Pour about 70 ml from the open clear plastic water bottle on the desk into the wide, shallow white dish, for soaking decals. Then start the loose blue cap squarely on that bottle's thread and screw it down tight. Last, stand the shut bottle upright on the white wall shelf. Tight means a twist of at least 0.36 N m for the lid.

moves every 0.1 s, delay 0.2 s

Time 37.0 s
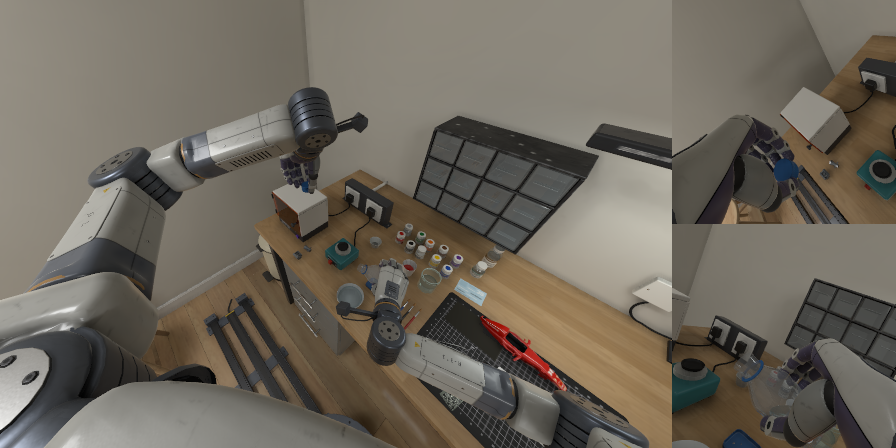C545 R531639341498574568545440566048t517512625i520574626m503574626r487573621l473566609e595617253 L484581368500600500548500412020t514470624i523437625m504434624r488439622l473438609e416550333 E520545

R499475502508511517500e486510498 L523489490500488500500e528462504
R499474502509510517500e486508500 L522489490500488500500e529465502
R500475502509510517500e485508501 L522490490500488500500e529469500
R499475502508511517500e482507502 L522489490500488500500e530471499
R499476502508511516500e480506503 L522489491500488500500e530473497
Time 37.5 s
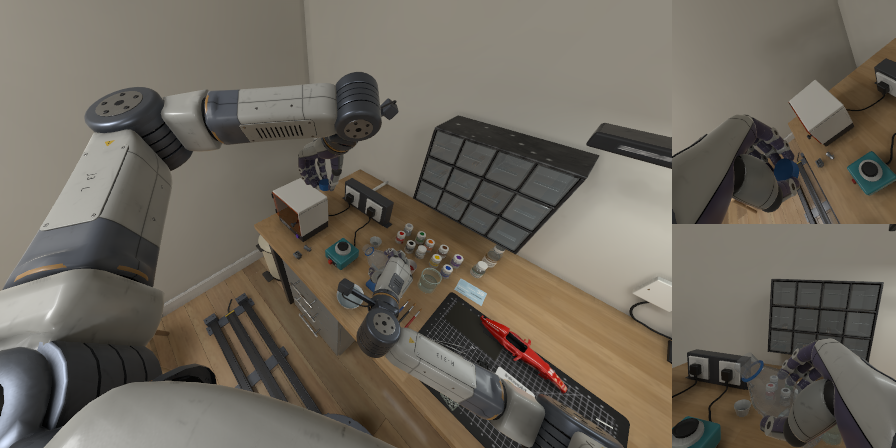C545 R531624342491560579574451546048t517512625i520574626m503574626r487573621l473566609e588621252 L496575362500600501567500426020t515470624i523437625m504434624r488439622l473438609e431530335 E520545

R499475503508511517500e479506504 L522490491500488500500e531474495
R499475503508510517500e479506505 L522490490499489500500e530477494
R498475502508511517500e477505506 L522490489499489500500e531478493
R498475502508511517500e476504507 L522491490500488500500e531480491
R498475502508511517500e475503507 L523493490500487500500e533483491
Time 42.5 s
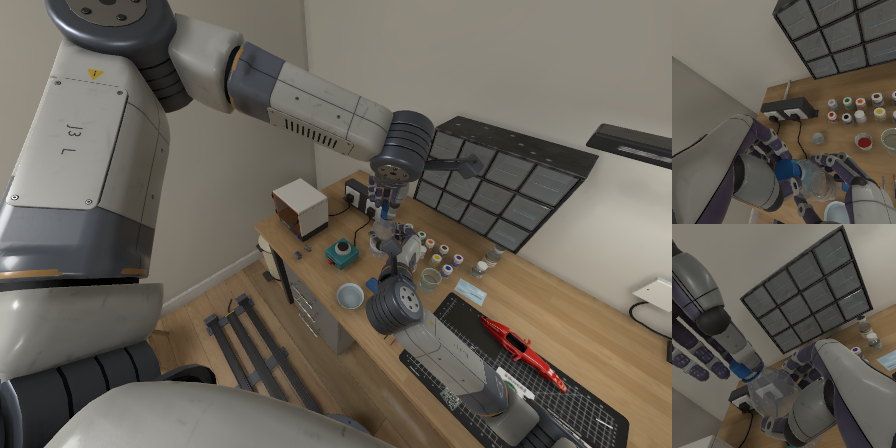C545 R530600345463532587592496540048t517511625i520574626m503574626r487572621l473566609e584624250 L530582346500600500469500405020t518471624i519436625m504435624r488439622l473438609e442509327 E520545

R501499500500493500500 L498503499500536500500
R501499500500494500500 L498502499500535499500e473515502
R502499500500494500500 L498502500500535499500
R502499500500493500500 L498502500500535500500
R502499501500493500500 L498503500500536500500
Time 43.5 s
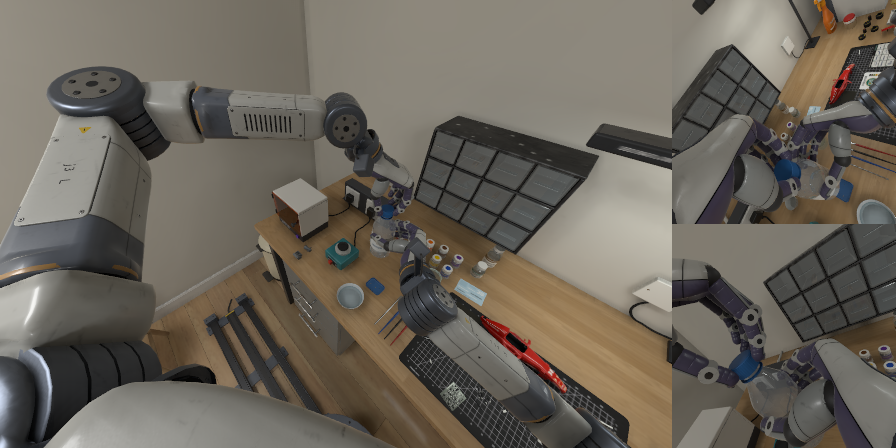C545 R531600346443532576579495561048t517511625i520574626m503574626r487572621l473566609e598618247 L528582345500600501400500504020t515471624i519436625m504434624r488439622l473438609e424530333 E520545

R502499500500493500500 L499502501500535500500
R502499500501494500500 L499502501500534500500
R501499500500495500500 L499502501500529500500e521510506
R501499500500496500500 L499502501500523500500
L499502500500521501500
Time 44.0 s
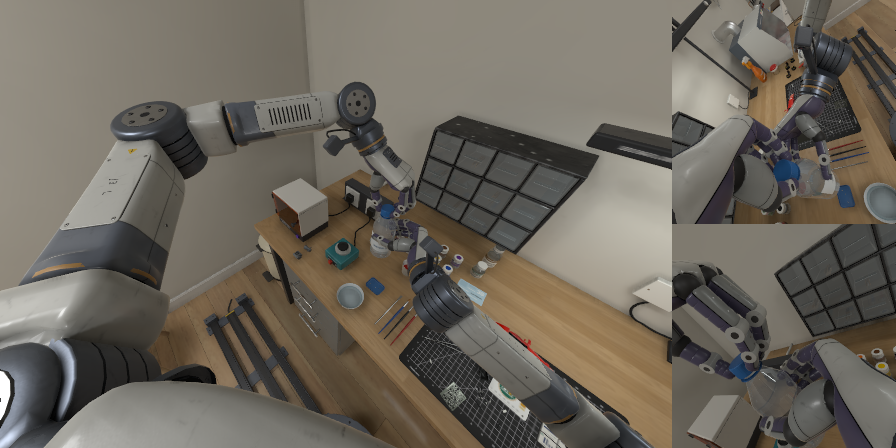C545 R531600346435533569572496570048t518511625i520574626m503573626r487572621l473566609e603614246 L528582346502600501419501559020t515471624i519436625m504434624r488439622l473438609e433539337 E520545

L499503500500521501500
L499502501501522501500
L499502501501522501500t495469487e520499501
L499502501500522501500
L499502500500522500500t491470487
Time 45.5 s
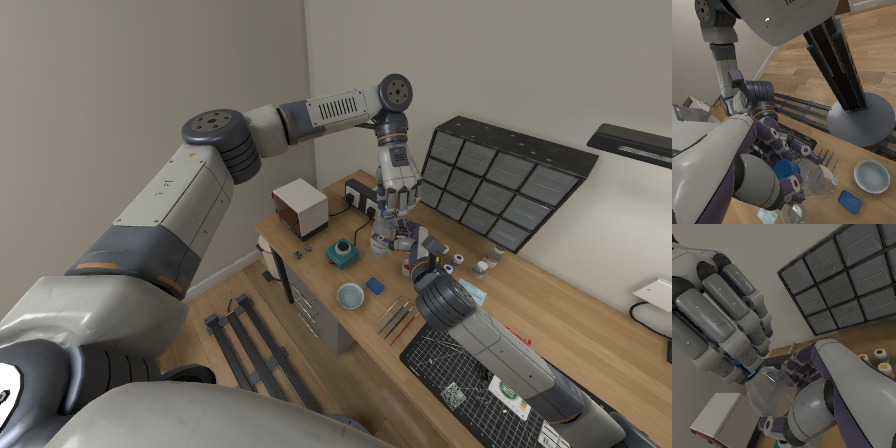C545 R531599346435533568571496570047t519511625i520573626m503573626r487571621l473566609e604614246 L528582347502600500483500599017t521468624i521437625m504435624r488439622l473438609e455542338 E520545

Lt489473488i499515494m502513495
Rt499542488i500475492r500499500 Lt493476490i499508497m502517494r501507498
Lt496482493i499505498m501513495r501505498
Lt498494498i500502499m500505498r500501499
R499499500500499500500 Lt500501500i500499500m499499500r500498500l500499500
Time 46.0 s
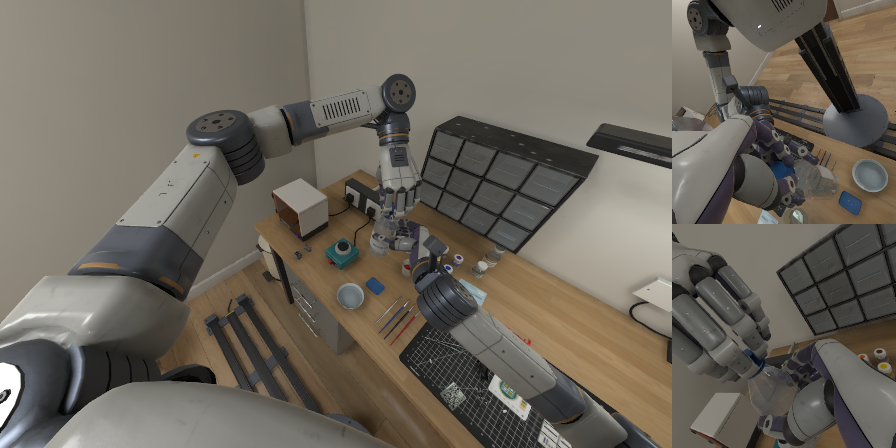C545 R531599346434532568571496570047t520512625i520574626m503573626r487571621l473566609e604614245 L527582347502600500487500599012t515466623i521446622m506432625r487439622l473438609e455542338 E520545

Lt500503500i500497500m499496500r500496500l500496500
Lt499505500i500495500m499495500r500494500l500494500
Rt498541488r501498500 Lt499519500i500481502m499485500r500485500l500486501
Lt499518501i500475503m500488501r501487500l500487500
Lt500512501i500475502m500495501r500488500l500488499
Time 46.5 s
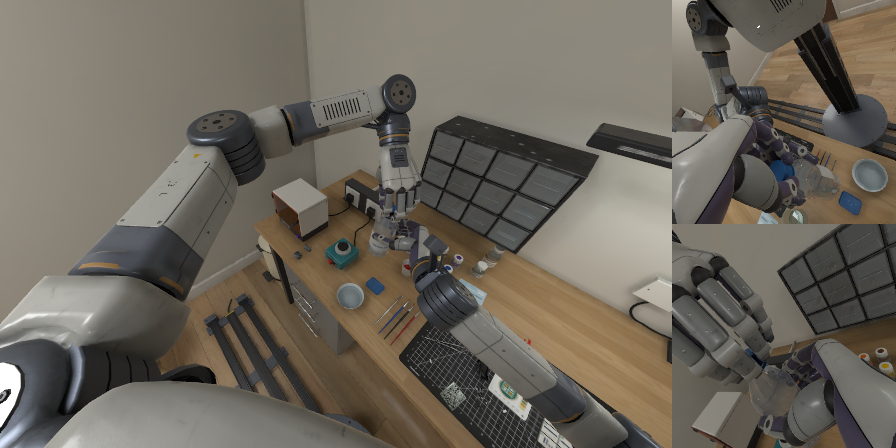C545 R531599346433532567570496571047t519512625i520574626m503573626r487571621l473566609e604614246 L527583347502600500487500599028t515474624i521438623m504425625r487432622l472430610e455542338 E520545

Li500491500m500502500l500494499
Li500501500m500503500
Li500505500
hold
hold
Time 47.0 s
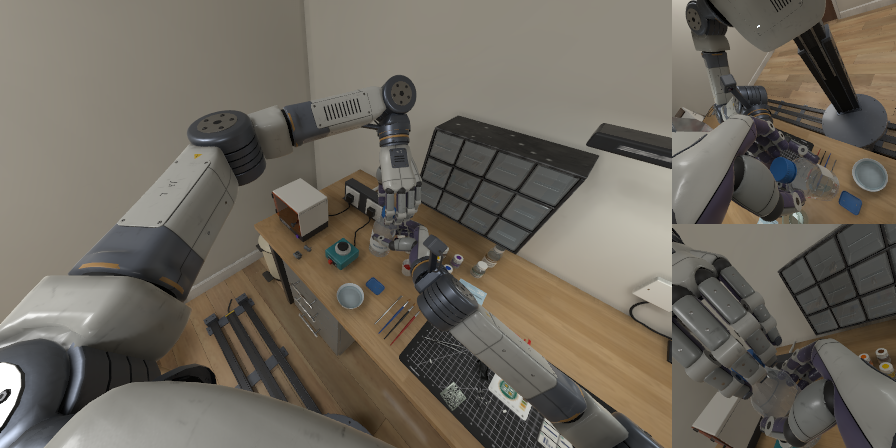C545 R531599346434532567570496571048t517511625i520574626m504573626r488572621l473566609e604614246 L528583347502600500487500599051t515486624i521419625m504420626r487420622l472418609e455542338 E520545

hold
hold
hold
L500499500
L500495500e500493499
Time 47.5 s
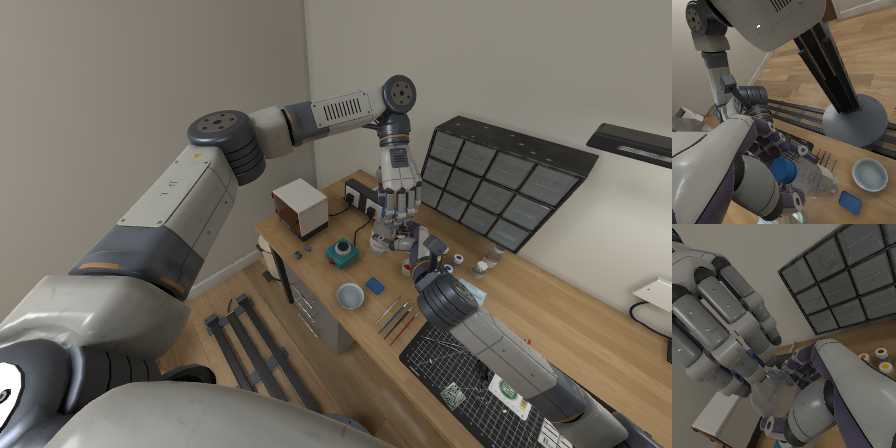C545 R531599346434532567570496571048t517511625i520574626m504573626r488572621l473566609e604614246 L528583347502600500487500599050t515486625i521420625m504420626r487420622l472418609e455542338 E520545

L500488500
L499477500500499500500
L495469500500497501500
L481473501500491500500
L464483503500483500500e452491499
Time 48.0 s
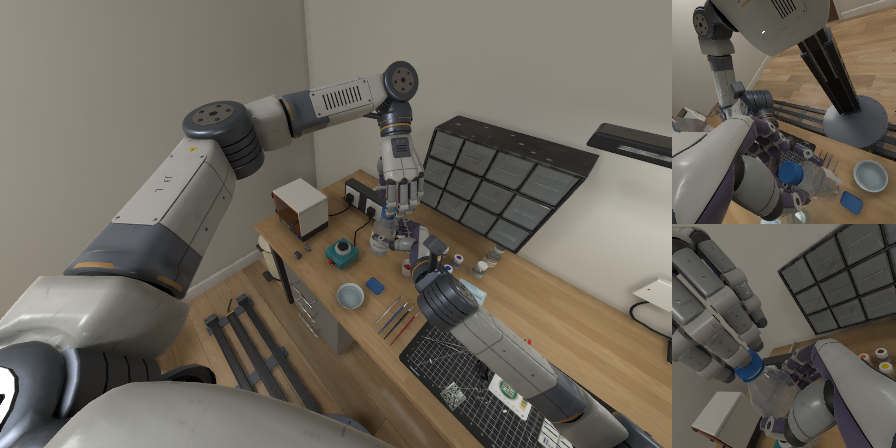C545 R531599346434532567570496571048t517511625i520574626m504573626r488572621l473566609e604614246 L527574347501600500485500599050t515486625i521420625m504420626r487420622l472418609e455537338 E520545

Rt502542489r500497500 L453491505500479500500
R499499500 L450494504499477500500
R504495498500502500500e504496501 L451496503499477500500
R512489496500504500500 L453495504500476500500
R522478493500508500500 L453496504500477501500e445500479
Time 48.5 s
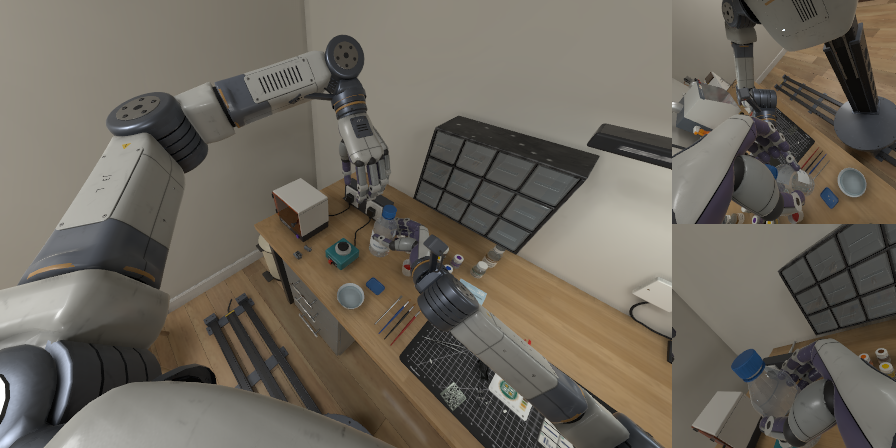C545 R532598346434533568571496570048t517511625i520574626m504573626r488571622l473566609e605613246 L504568348501600501450500587050t515486625i521420625m504420626r487420622l472418609e426536334 E520545

R531469491500511500500 L451496503499477501500e447501475
R535465490500512500500 L451495503499477500500e451503473
R536464490500513500500 L453496504500477500500
R536463489500514500500 L465497503500483500500
R536463489500514500500e510486508 L478498502500490500500
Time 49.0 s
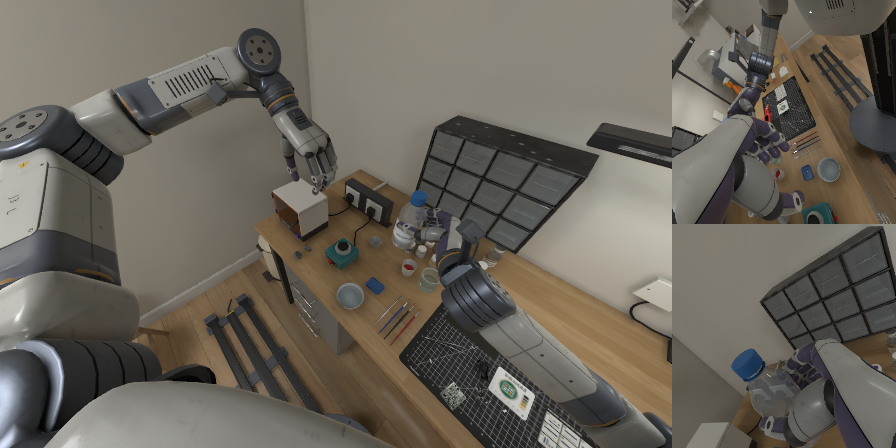C545 R548583342448533579583496556047t518511625i520574626m504573626r488571622l473566609e610608246 L479566350500600501418500558050t515486625i521420625m504420626r487420622l472418609e398537321 E520545

R536465491500513501500e511483509 L491499501500495501500
R537464491501513501500e510483509
R536464490500513500500e508483511
R535464490500513500500e508481512
R534464491500513500500e508479512
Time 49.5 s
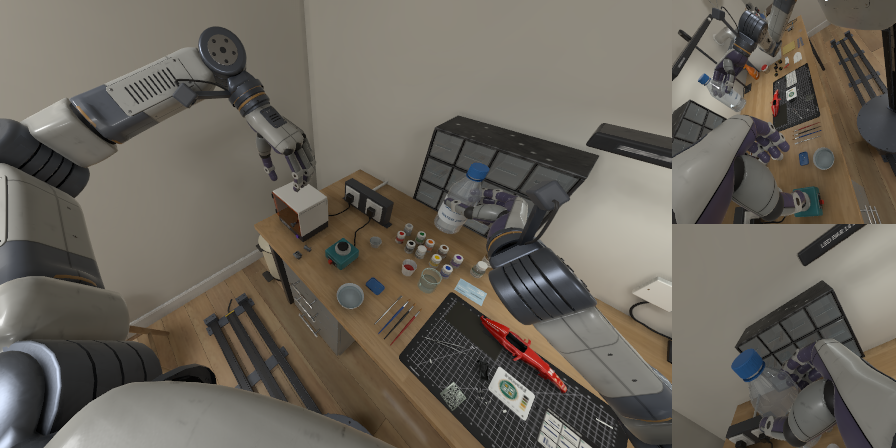C545 R565566337466532589593497537047t518511625i520574626m504573626r488571622l473566609e614602249 L472566351500600501413499549050t515486625i521420625m504420626r487420622l472418609e393539317 E520545

R535464491500513500500e508478512
R536464490500513500500e508477511
R534466491500513500500e509477510
R526473493500510500500
R515484496500506500500
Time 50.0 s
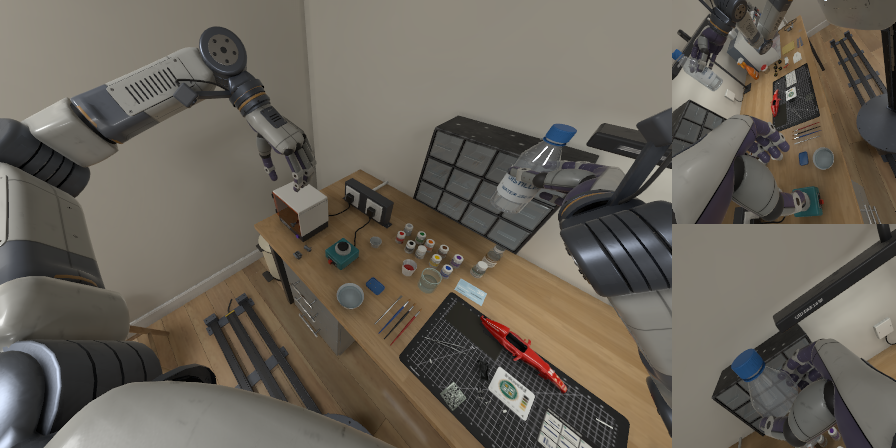C545 R587545332490532594599497511047t518511625i520574626m504573626r488571622l473566609e620588256 L473566351499600501413499550050t515486625i521420625m504420626r487420622l472418609e393539317 E520545

R507492498
hold
hold
hold
E493498
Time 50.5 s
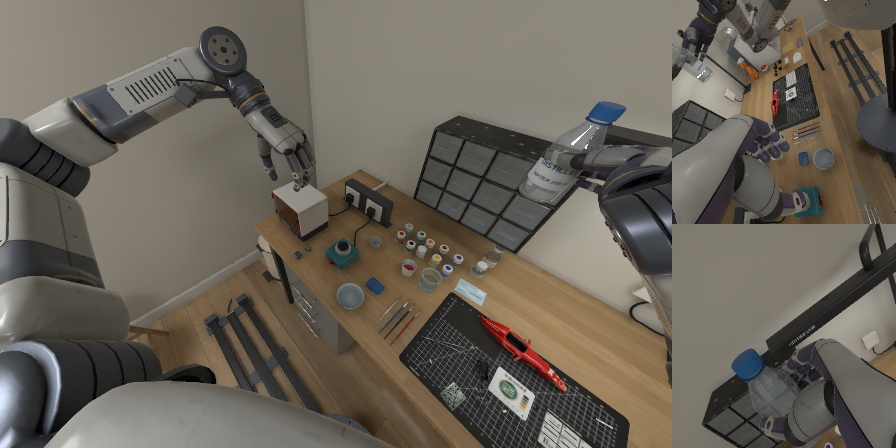C545 R592541331495532595600497506047t518511625i520574626m504573626r488571622l473566609e621585257 L473566351499600501413499550050t515486625i521420625m504420626r487420622l472418609e393539317 E520545

E474493
E446484
E414475
E385466
E363460
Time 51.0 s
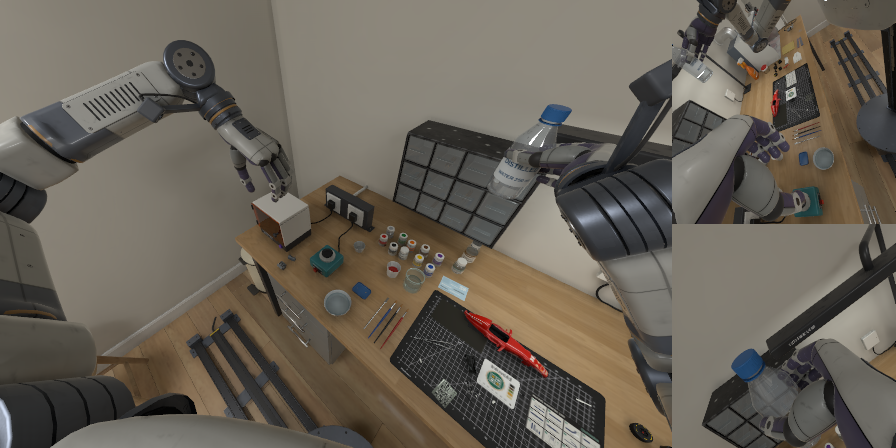C541 R571542346477532592597497525047t518511625i520574626m504573626r488571622l473566609e613586279 L450567343499600500405499532050t515486625i521420625m504420626r487420622l472418609e378540294 E509542

E350456
E347455
E354457
E371462
E396470
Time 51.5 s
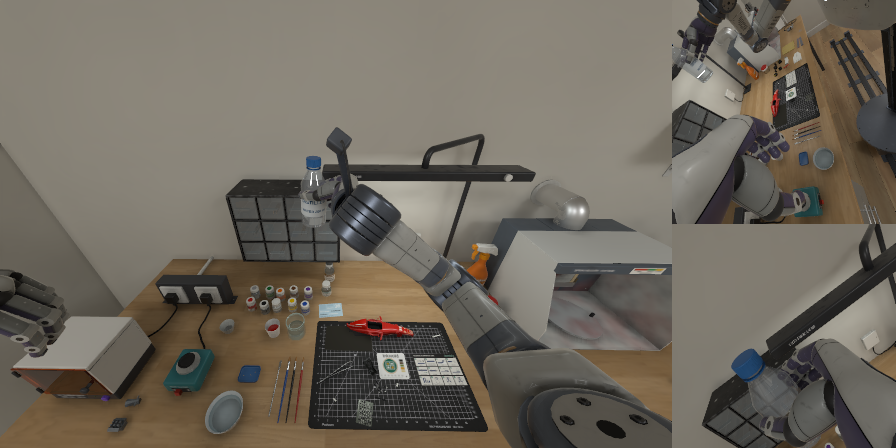C528 R467547359419532549550497586047t518511625i520574626m504573626r488571622l473566609e544591343 L384572272499600500410499456050t515486625i521420625m504420626r487420622l472418609e368545187 E464529

E427479
hold
hold
hold
hold
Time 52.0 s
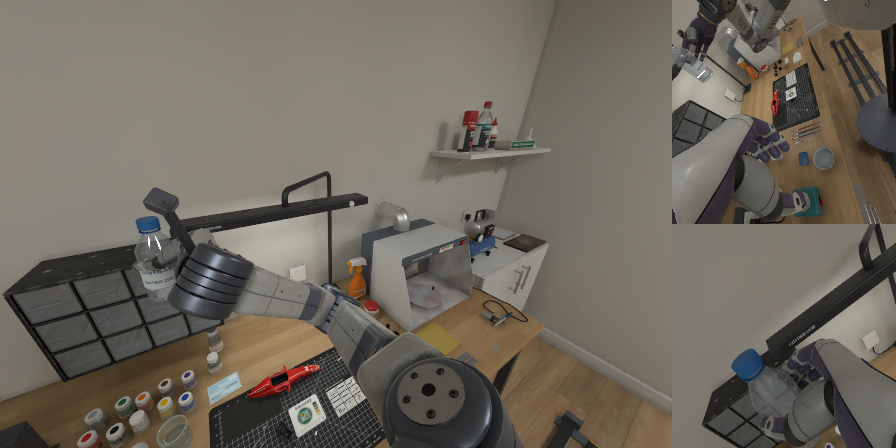C522 R419550337406532514514497599047t518511625i520574626m504573626r488571622l473566609e497594350 L376574224499600500434499425050t515486625i521420625m504420626r487420622l472418609e393547139 E441522

hold
hold
hold
B500499500
B498496498
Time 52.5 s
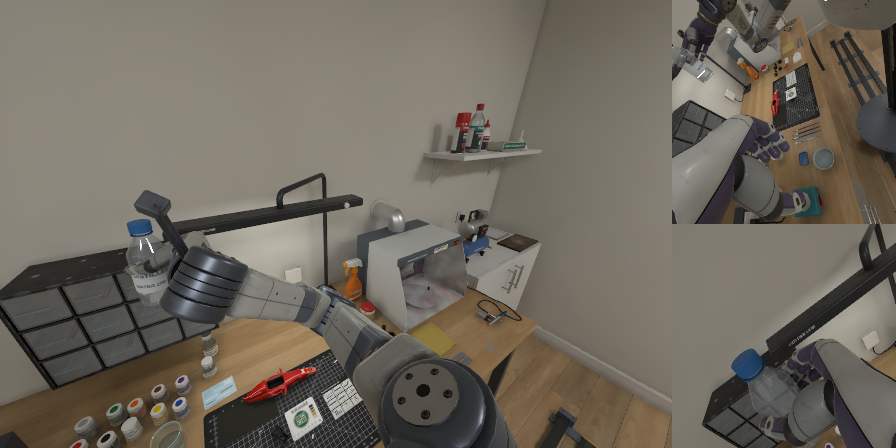C521 R419550336406532514513497599047t518511625i520574626m504573626r488571622l473566609e496594350 L376574223499600500434499424050t515486625i521420625m504420626r487420622l472418609e394547139 E441522

B495491496
B492485493
L502498502500500500500 B489479490
Ri500476493m501485494r499497500 L503498502 B487474488
B484469486
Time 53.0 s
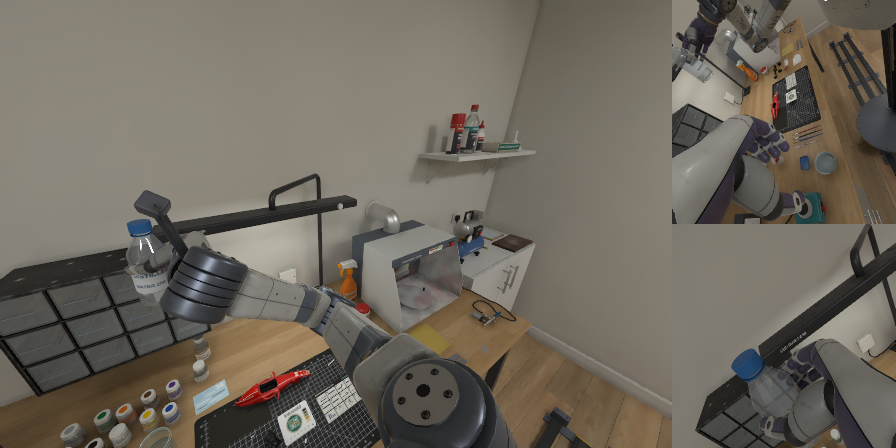C521 R419550336406532514513497599047t518511625i520574626m504573626r488571622l473566609e497594351 L376575223500600500435500424050t515486625i521420625m504420626r487420622l472418609e394547139 E441522

B482465484
B481459482
B479454480
Rt500542489r500496499 B477450478
B477446476
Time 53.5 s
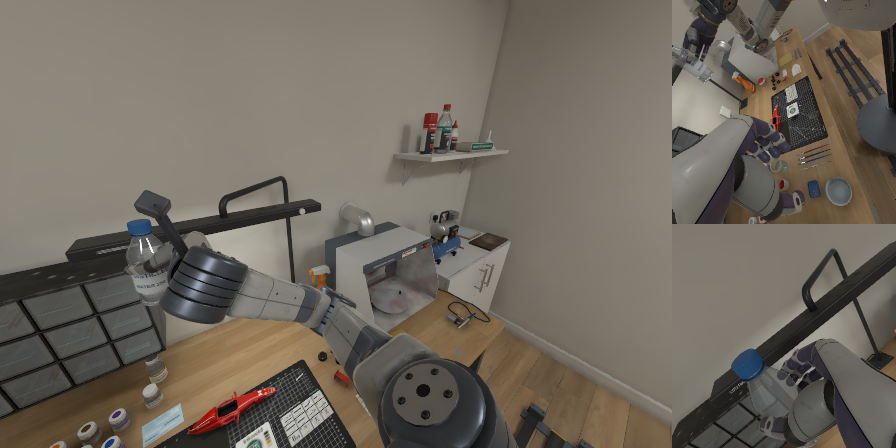C521 R419550336406532514513497599047t518511625i521574626m504573626r487571622l473566609e497594351 L376575223500600500434500424050t515486625i521420625m504420626r487420622l472418609e394547139 E441522

B477443474
B477439473
B477436473
B478435473
B479431471
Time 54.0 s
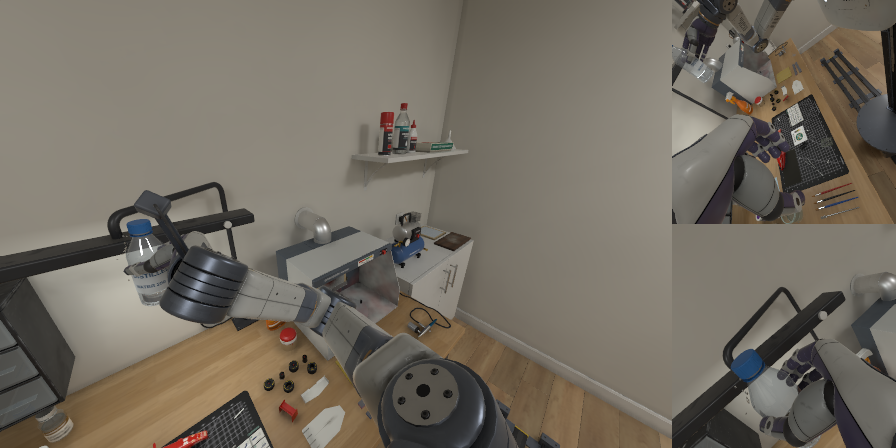C521 R419550336406532513513497599047t518511625i521573626m504573626r486571622l473566609e497594350 L376574223500600500434499424050t515486625i521420625m504420626r487420622l472418609e394547139 E441522

B480431471
B481430471
B483429471
L500500500 B485430471
B487433472
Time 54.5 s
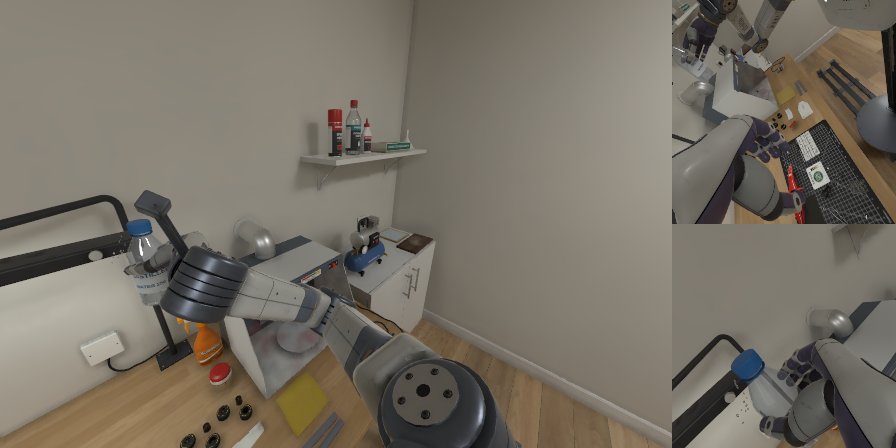C521 R419550336406532513513497599047t518511625i521573626m504573626r486571622l473566609e497594351 L376574223500600500434500424050t515486625i521420625m504420626r487420622l472418609e394547139 E441522

B489435473
B491437474
B492438475
R500500500500501500500 B494443477
B495447478
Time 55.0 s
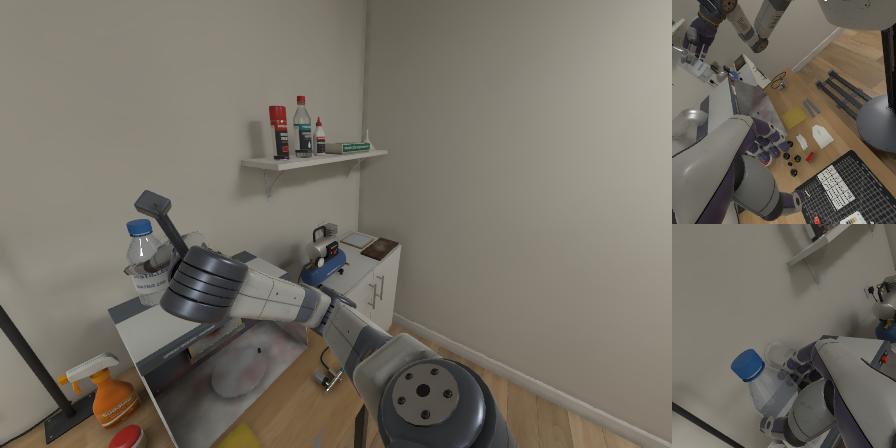C521 R419550336406532513513497599047t518511625i521573626m504573626r486571622l473566609e493594348 L376574223500600500434499424050t515486625i521420625m504420626r487420622l472418609e392547135 E441522

B496451479
B498456482
B499461484
B499467486
B499472488
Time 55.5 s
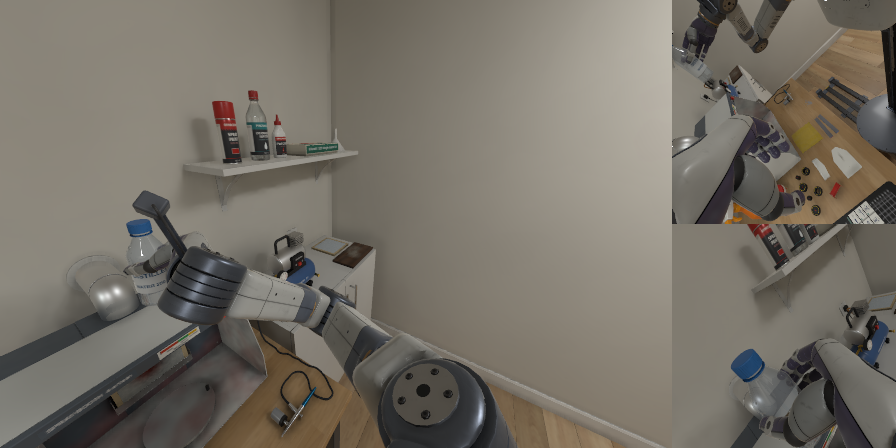C522 R419550336406532514514497599047t518511625i521573626m504573626r486571622l473566609e496594350 L376574223499600499434499424050t515486625i521420625m504420626r487420622l472418609e393547138 E441522

B500478491
B501484494
B500490496
hold
hold
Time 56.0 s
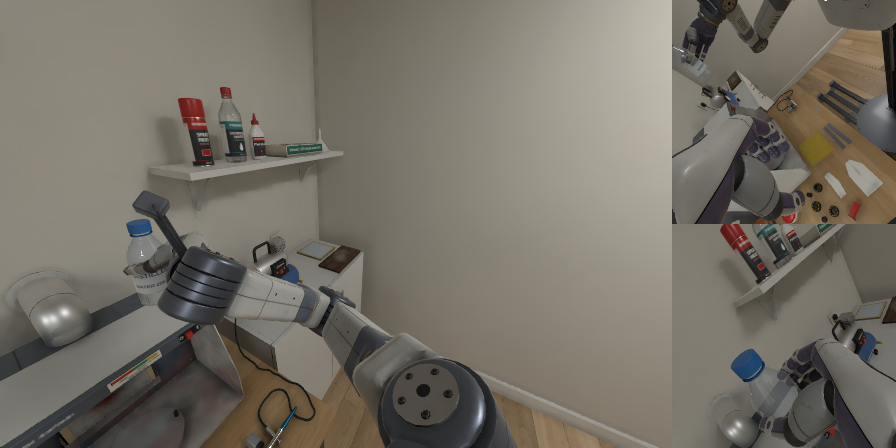C522 R419550336406532514514497599047t518511625i521573626m504573626r486571622l473566609e496594350 L376574223499600499434499424050t515486625i521420625m504420626r487420622l472418609e393547138 E441522

hold
hold
hold
hold
hold
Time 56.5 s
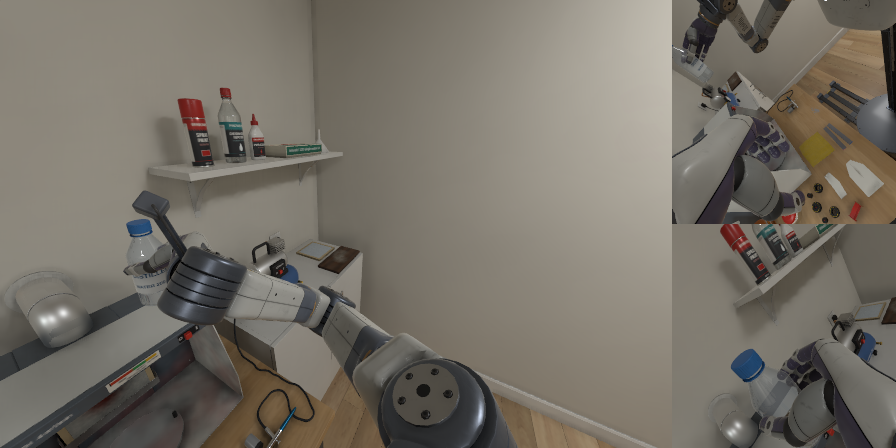C521 R419550336406532514514497599047t518511625i521573626m504573626r486571622l473566609e496594350 L376574223500600500434500424050t515486625i521420625m504420626r487420622l472418609e394547139 E441522

hold
hold
hold
hold
R500496506500501500500m500486495r501496499
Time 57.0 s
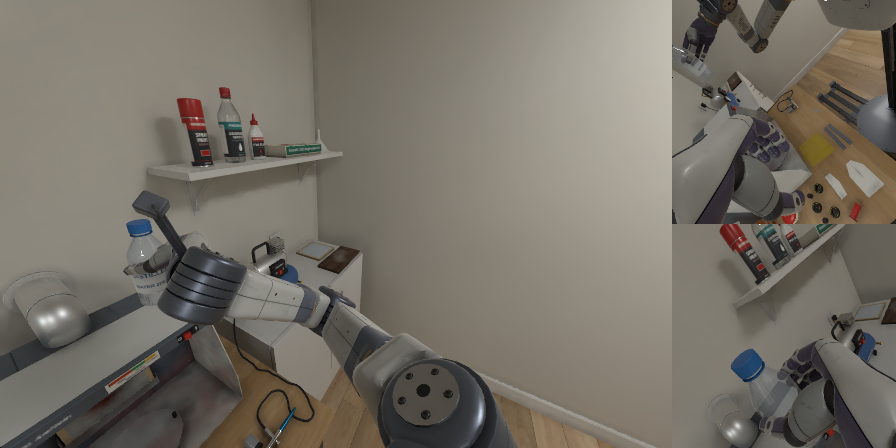C521 R419550336406532514514497599047t518511625i521573626m504573626r486571622l473566609e496594350 L376574223500600500434500424050t515486625i521420625m504420626r487420622l472418609e394547139 E441522

R500490512500502500500
R500480523500503500500
R500472532500505499500
R500469538500506499500
R501469538500506500500e500477507
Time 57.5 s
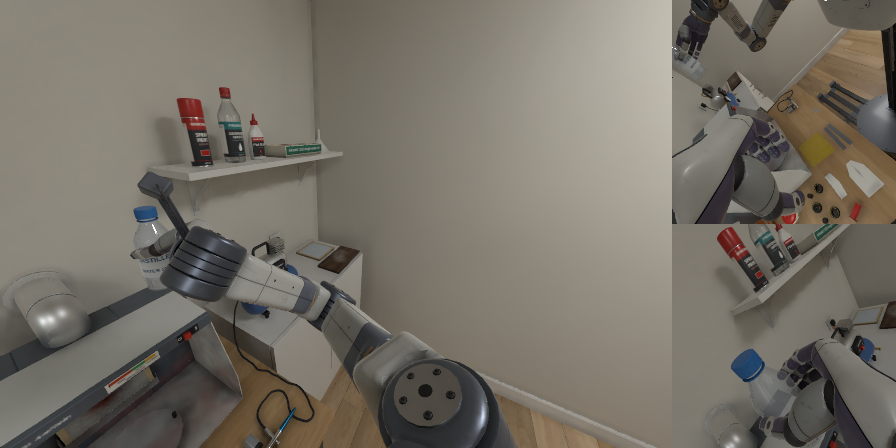C521 R419542345407533519519497598047t518511625i521573626m503573626r487571622l473566609e496589352 L376574223500600500434499424050t515486625i521420625m504420626r487420622l472418609e394547139 E441522

R501468538500506500500e502476508
R501468537500506499500
R500469537500506499500
R500469537501506500500
R500469538501506500500
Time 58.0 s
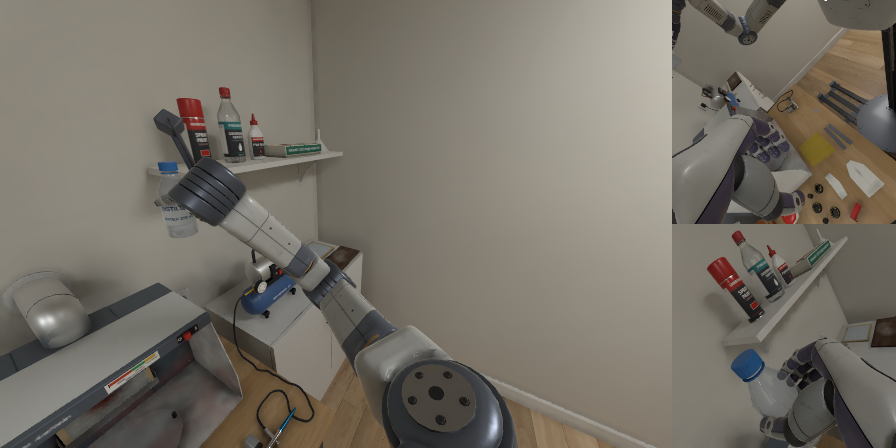C521 R419526366410534528529497596047t518511625i521573626m503573626r487571622l473566609e495577356 L376574223499600500434499424050t515486625i521420625m504420626r487420622l472418609e393547139 E441522

R500469537500506500500
R500469537500506500500e495474501
R500468537500507500500e497472501
R500468538501507499500e493472499
R500469537501506499500e491473496
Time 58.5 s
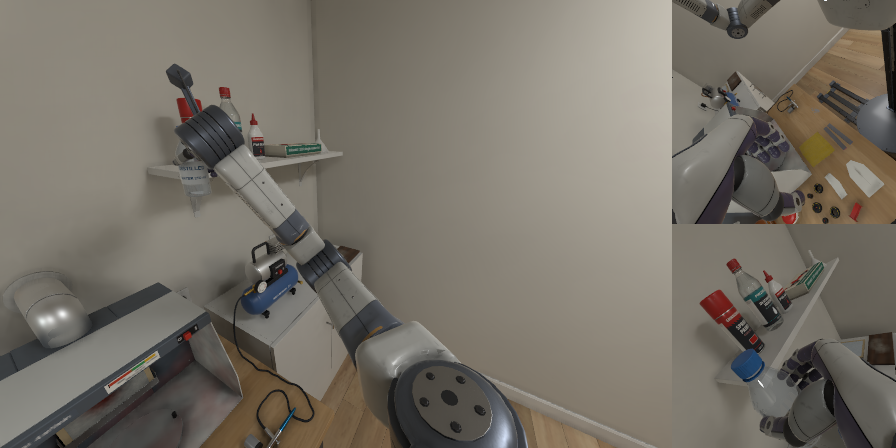C521 R419509387414535538539497592047t518511625i521573626m503573626r487571622l473566609e493564356 L376574223500600500434499424050t515486625i521420625m504420626r487420622l472418609e394547139 E441522

R499469537500506500500e491470495
R499470535500506500500
R500476527501505500500
R500486517501503500500
R500494507
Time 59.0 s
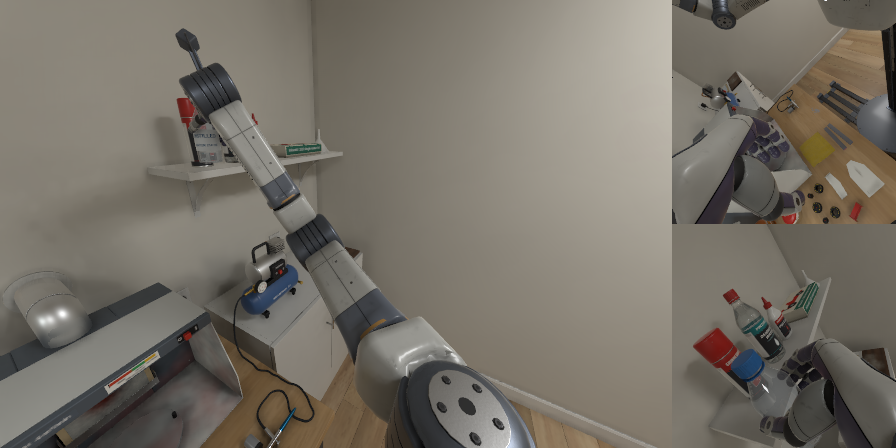C521 R419494406419536546548496587047t518511625i521573626m503573626r487571622l473566609e488549354 L376574223500600500434499424050t515486625i521420625m504420626r487420622l472418609e394547139 E441522

R500498502t499542489
hold
hold
R495501502
R489502506
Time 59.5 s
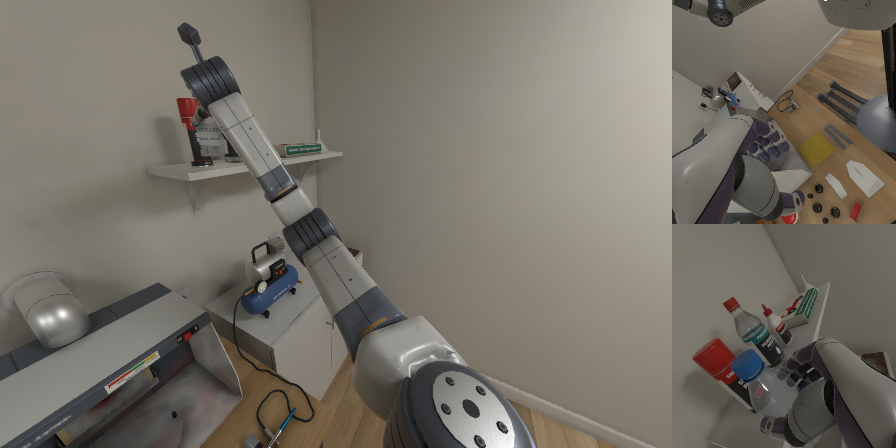C521 R419492408420536547549495587048t517511625i521573626m503573626r487571622l473566609e488547353 L376574223500600500434499424050t515486625i521420625m504420626r487420622l472418609e394547139 E441522

R478505513
R470508518
R465510520
R466509520
R469510518
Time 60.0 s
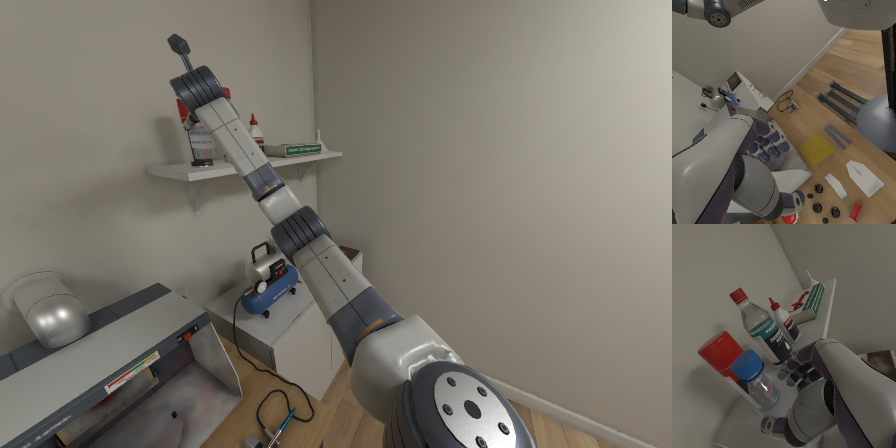C521 R407495415420536547549496587048t517511625i521573626m503573626r487571622l473566609e481544349 L376574223500600500434499424050t515486625i521420625m504420626r487420622l472418609e394547139 E441522

R474511516501501500500
R483512510
R492512504
R498512502
R500509501
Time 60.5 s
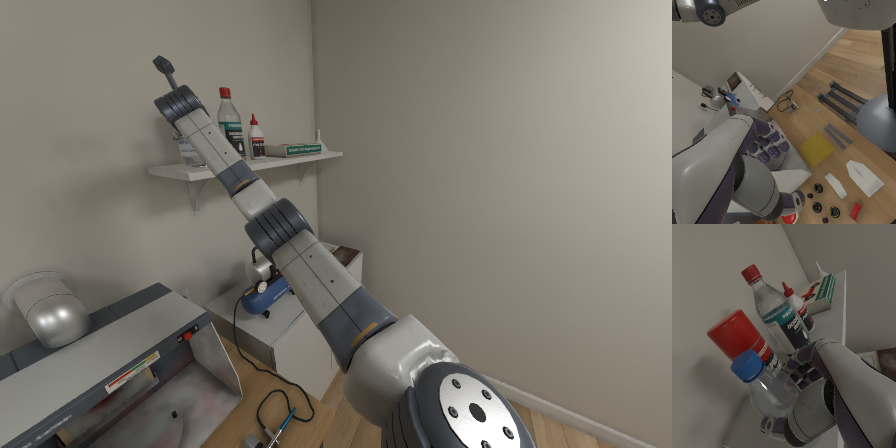C521 R395501422420536548550495587048t517511625i521573626m503573626r487571622l473566609e474541343 L376574223500600500434499424050t515486625i521420625m504420626r487420622l472418609e394547139 E441522

R501506500
R500504499
hold
hold
hold
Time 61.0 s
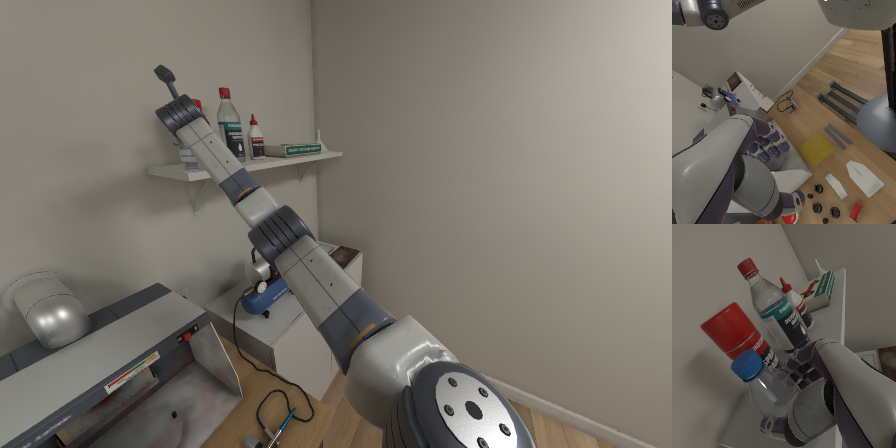C521 R395504422420535548550495587048t517511625i521573626m503573626r487571622l473566609e475544345 L376574223499600500434499424050t515486625i521420625m504420626r487420622l472418609e393547139 E441522

R499502502t499532494i500482496m501489497r501497500
R499501502t499511499i500494499m500496499r500499500
R499500501t500499500i500501500m500501500r500501500l500501500
Rt500497500i500503500m500503500r500503500l500504500
Rt500496500i500505500m500505500r500506500l500506500
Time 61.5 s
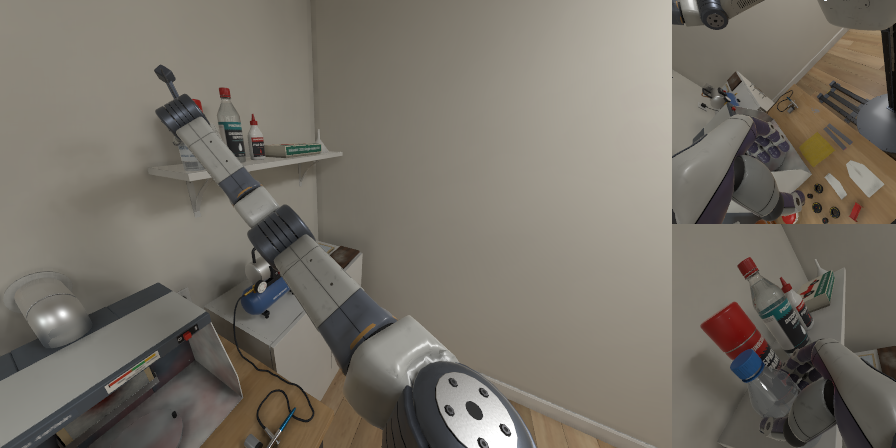C521 R395504422420536548550495587050t518509625i521574626m503574626r487571622l473566609e475543344 L376574223500600500434499424050t515486625i521420625m504420626r487420622l472418609e393547139 E441522

Rt498489499i500517499m500516499r500519500l499522500
R500500500t498489499i500518499m500518499r500519500l498525498
Rt498494499i500513499r500515500l500519497
Rt499500500i500504500m501505500
R501500500l501503499
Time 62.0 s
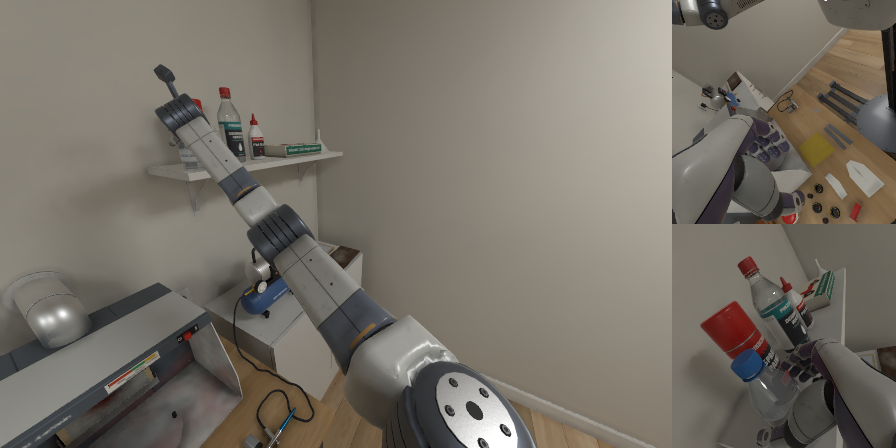C521 R395504422420536548550495587080t516498624i521593625m503592625r487592622l471592608e475543344 L376574223500600500434499424050t515486625i521420625m504420626r487420622l472418609e394547139 E441522

R503500499
R506500497t500501500e509505506
R513500493e512509511
R519499490t500501500
R522499488
